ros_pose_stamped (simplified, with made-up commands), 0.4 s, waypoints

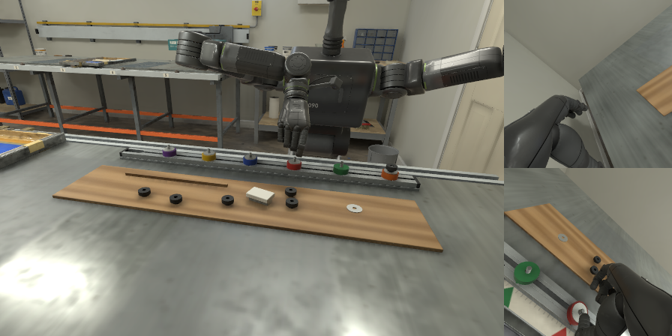R 481 -69 55, 0 0 -100, 100 9 0, 26, tips 16 18 106, 17 75 108, 6 44 74, -10 40 66, -22 39 59. L 503 382 333, 0 0 -100, -100 0 0, 96, tips 15 12 123, 21 -106 124, 4 -106 125, -13 -107 122, -28 -104 102. Base. Camera 1186 -51 337, -89 -17 -42, -20 98 2
right_pose: {position: {x: 0.4813, y: -0.0695, z: 0.0554}, orientation: {x: 0.674, y: 0.739, z: 0.002, w: 0.002}}
right_gripper: {position: 0.0262}
right_thumb: {thumb_x: 0.0158, thumb_y: 0.0184, thumb_z: 0.1062}
right_index: {index_x: 0.0166, index_y: 0.0753, index_z: 0.1076}
right_middle: {middle_x: 0.0064, middle_y: 0.0438, middle_z: 0.0738}
right_ring: {ring_x: -0.0096, ring_y: 0.0403, ring_z: 0.0656}
right_little: {little_x: -0.0216, little_y: 0.0393, little_z: 0.0593}
left_pose: {position: {x: 0.5031, y: 0.3825, z: 0.3334}, orientation: {x: 0.707, y: -0.707, z: 0.002, w: 0.001}}
left_gripper: {position: 0.0960}
left_thumb: {thumb_x: 0.0151, thumb_y: 0.0120, thumb_z: 0.1231}
left_index: {index_x: 0.0211, index_y: -0.1057, index_z: 0.1242}
left_middle: {middle_x: 0.0040, middle_y: -0.1062, middle_z: 0.1253}
left_ring: {ring_x: -0.0125, ring_y: -0.1069, ring_z: 0.1215}
left_little: {little_x: -0.0281, little_y: -0.1044, little_z: 0.1022}
base: {forward: 0.0000, left: 0.0000, turn_left: 0.000}

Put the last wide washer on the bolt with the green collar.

right_pose: {position: {x: 0.5995, y: 0.0372, z: 0.0655}, orientation: {x: 0.648, y: 0.762, z: 0.000, w: -0.002}}
right_gripper: {position: 0.0266}
right_thumb: {thumb_x: 0.0158, thumb_y: 0.0183, thumb_z: 0.1062}
right_index: {index_x: 0.0165, index_y: 0.0754, index_z: 0.1080}
right_middle: {middle_x: 0.0064, middle_y: 0.0438, middle_z: 0.0739}
right_ring: {ring_x: -0.0097, ring_y: 0.0403, ring_z: 0.0654}
right_little: {little_x: -0.0212, little_y: 0.0396, little_z: 0.0594}
left_pose: {position: {x: 0.5037, y: 0.3831, z: 0.3327}, orientation: {x: 0.707, y: -0.707, z: 0.001, w: 0.002}}
base: {forward: -0.0001, left: 0.0001, turn_left: 0.000}
